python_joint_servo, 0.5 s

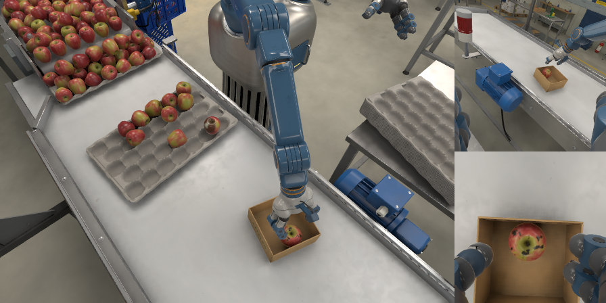R joints 23 67 -19 50 8 33 72, 637 -490 146, 36 -11 -92, -29 -96 0, 66, tips 0 -45 116, 15 43 117, -16 43 118. L joints 10 21 -7 140 -76 -55 119, 431 86 387, 57 -78 -26, -71 -63 33, 115, tips 0 72 116, 15 -71 117, -15 -71 117. Torso joints 358. Camera 742 -805 903, -43 36 -83, 65 76 -1
right.servo_j([0.400, 1.172, -0.329, 0.866, 0.146, 0.572, 1.257])
right.gripper.move(0.066)
right.move_thumb(0.000, -0.045, 0.116)
right.move_index(0.015, 0.043, 0.117)
right.move_middle(-0.016, 0.043, 0.118)
left.servo_j([0.167, 0.361, -0.115, 2.443, -1.330, -0.953, 2.076])
left.gripper.move(0.115)
left.move_thumb(0.000, 0.072, 0.116)
left.move_index(0.015, -0.071, 0.117)
left.move_middle(-0.015, -0.071, 0.117)
torso.move(0.358)

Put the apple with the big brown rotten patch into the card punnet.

right.servo_j([0.404, 1.182, -0.324, 0.859, 0.141, 0.568, 1.261])
right.move_index(0.015, 0.044, 0.117)
right.move_middle(-0.016, 0.044, 0.118)
left.servo_j([0.175, 0.373, -0.111, 2.445, -1.324, -0.958, 2.060])
torso.move(0.410)
